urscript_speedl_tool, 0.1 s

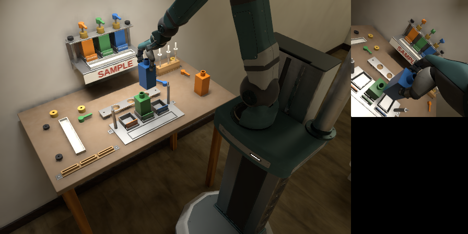R -113 619 998, -3 100 -3, -68 0 73, 47, tips 15 16 124, 22 78 125, 4 79 125. Base. Camera 1720, 1 67 74, 100 -2 0

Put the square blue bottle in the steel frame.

speedl(in_tool([-0.113, -0.025, 0.158, 0.01, -0.03, 0.23]), a=5)
rq_move(168)
set_thumb([0.000, 0.000, 0.000])
set_index([0.000, 0.000, 0.000])
set_middle([0.000, 0.000, 0.000])
set_base([0.000, 0.000, 0.00])
